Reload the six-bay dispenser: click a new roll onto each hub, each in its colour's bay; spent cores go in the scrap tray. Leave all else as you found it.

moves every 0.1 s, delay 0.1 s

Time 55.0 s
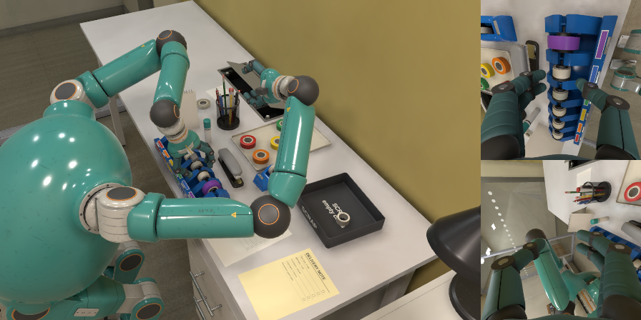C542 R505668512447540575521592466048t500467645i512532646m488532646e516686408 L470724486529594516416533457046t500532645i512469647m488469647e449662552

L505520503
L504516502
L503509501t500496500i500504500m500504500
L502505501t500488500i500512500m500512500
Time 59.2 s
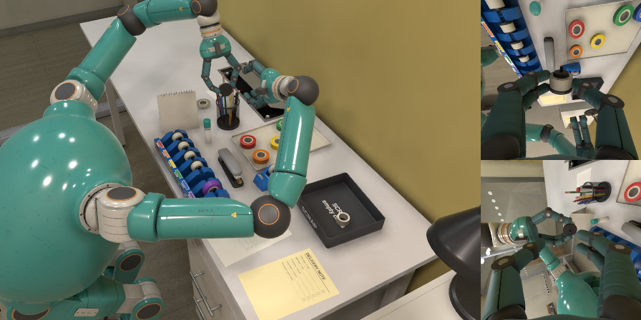C542 R505668512447540575521592466048t500467645i512532646m488532646e516686408 L489681530522593469592491538031t500524645i512477647m488475647e416656583

L515484488496489505500
L517486479498496502500
L517487477
L512491482
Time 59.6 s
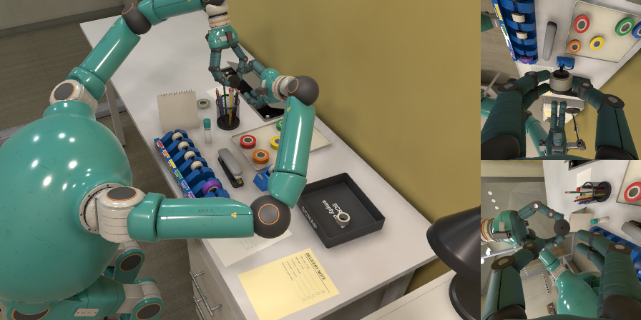C542 R505668512447540575521592466048t500467645i512532646m488532646e516686408 L495674526521592466582503557031t500524645i512477647m488475647e422652577

L508494489
L504497495
hold
hold
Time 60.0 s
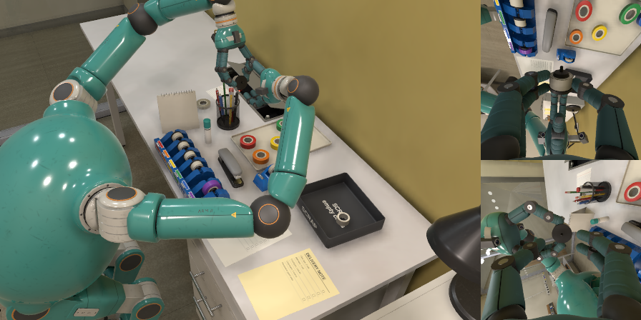C542 R505668512447540575521592466048t500467645i512532646m488532646e516686408 L499671521521592466582502557031t500524645i512477647m488475647e427650572

hold
hold
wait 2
R497503504
R494505509500499501500
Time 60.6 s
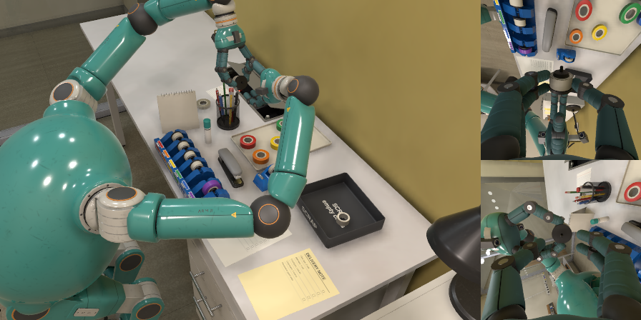C542 R505668512447540575521592466048t500467645i512532646m488532646e516686408 L499671521521592466582502557031t500524645i512477647m488475647e427650572

R491508514
R489509516501499500500t500504500i500496500m500496500
R490507514t500512500i500488500m500489500
R493505510m500489500
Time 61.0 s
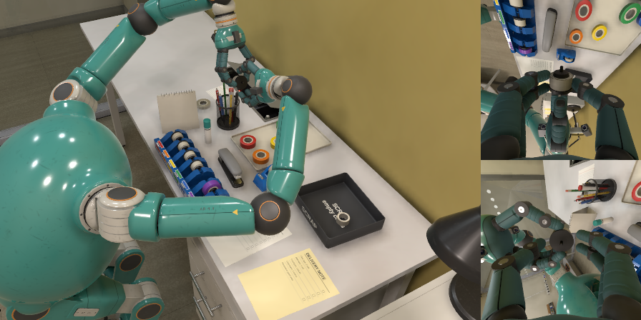C542 R500671518446539574521592467044t500469645i512530646m488530646e516687412 L499671521521592466582502557031t500524645i512477647m488475647e427650572

R497502505t500512500i500488500m500489500
Rt500501500i500496500m500496500
Rt500517493i500488496m500488496
Rt500534481i500474488m500475489
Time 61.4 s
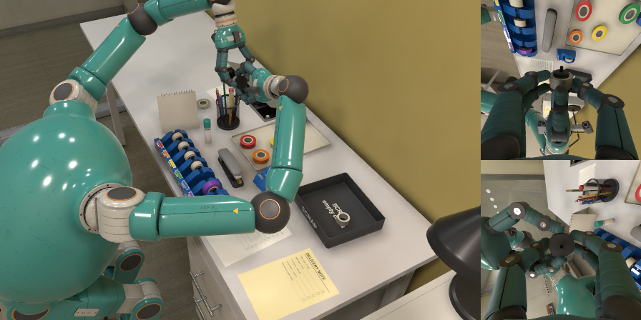C542 R499672520446539575521592467030t500476646i512522647m488523647e516688414 L499671521521592466582502557031t500524645i512477647m488475647e427650572

Rt500544470i500465481m500465482
Rt500542472i500466482
Rt500542472i500464482m500464482
Rt500542473
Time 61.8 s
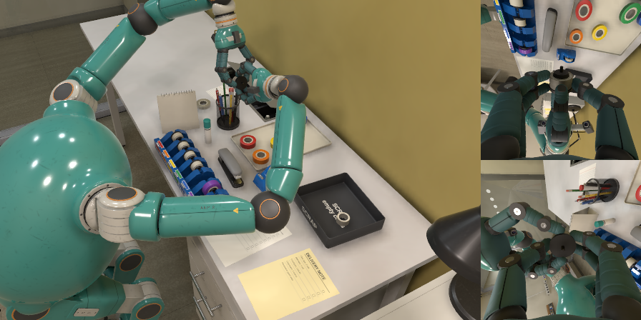C542 R499672520446539575521592467025t500479644i512521646m488522646e516688414 L499671521521592466582502557031t500524645i512476647m488475647e427650572

hold
Lt500487496i500511497m500512496
Lt500496499i500504499m500504499
Lt500501500i500499500m500499500
Lt500502500i500498500m500498500
Lt500503500i500497500m500497500
Lt500504500i500496500m500496500
Lt500507500i500493500m500493500
Lt500506500m500495500
hold
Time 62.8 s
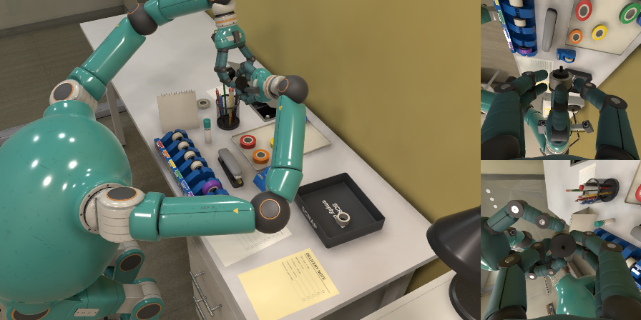C542 R499672520446539575521592467025t500479644i512521646m488522646e516688414 L499671521521592466582502557042t500530645i512471647m488470647e427650572

Lt500502500
hold
R503498495 L499496502
R508497490499500500500 L497492505500499500500
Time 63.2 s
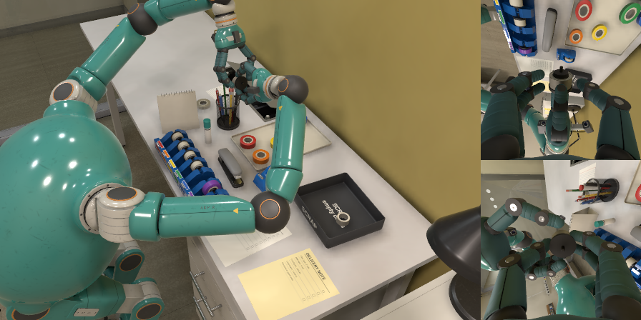C542 R499672520446539575521592467025t500479644i512521646m488522646e516688414 L499670521521592466582502557049t500534645i512467647m488467647e427650572

R516502483496501498500 L492491514500496502500
R522510479493501496500 L488495525500493503500t500504500i500496500m500496500
R526523480488501494500 L484505536500488505500t500505500i500495500
R529536482484501492500 L481515544501484507500m500496500e474504520
